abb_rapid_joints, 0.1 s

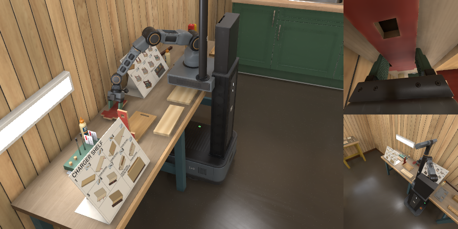R joints -50 64 73 30 30 -65, 416 494 34, -1 37 -93, -100 -2 0, 59. Torso joints 561. Base. Camera -662 1926 1305, 34 -71 -61, -92 -40 -5
MoveAbsJ [-49.8,64.2,72.5,29.6,29.8,-65.2], vmax, fine, tool0;
g_MoveTo 59.2;
Set_torso [560.9];
Set_base [0.0,0.0,0.0];

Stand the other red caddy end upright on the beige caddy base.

MoveAbsJ [-49.8,60.6,74.1,28.0,31.7,-63.3], vmax, fine, tool0;
g_MoveTo 49.4;
